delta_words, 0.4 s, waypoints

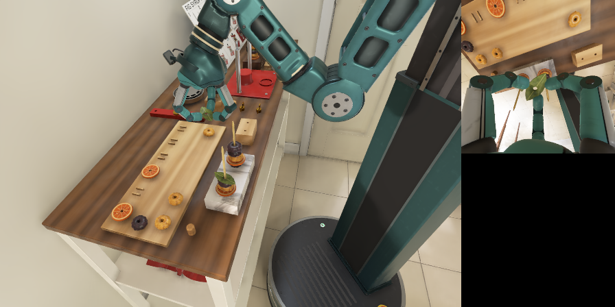R -70 334 478, 0 100 0, 91 0 41, 27, tips 0 -24 136, 18 10 136, -18 10 136. Base. Camera 1356, -5 69 73, 100 7 0

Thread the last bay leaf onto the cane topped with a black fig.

R right 0 tipaway 0 close 14t500503498i498498499m502498499 B500500500
